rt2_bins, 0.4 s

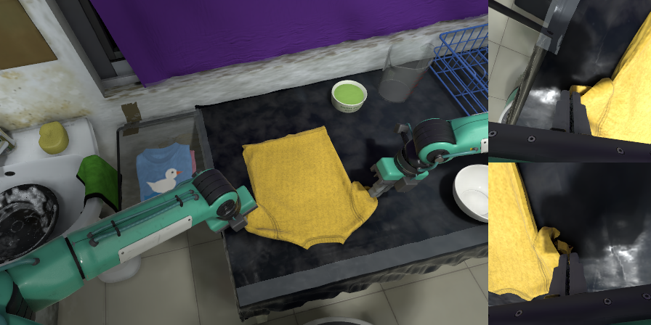R 490 -165 780, 2 31 -95, -9 -95 -31, 2. L 508 181 780, 6 -21 -98, 25 -94 22, 2. Base. Camera 205 209 1536, 52 -9 -85, -25 -97 -6

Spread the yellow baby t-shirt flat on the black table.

0 125 120 138 129 128 78 249 126 134 138 122 127 164 247 128 128 128
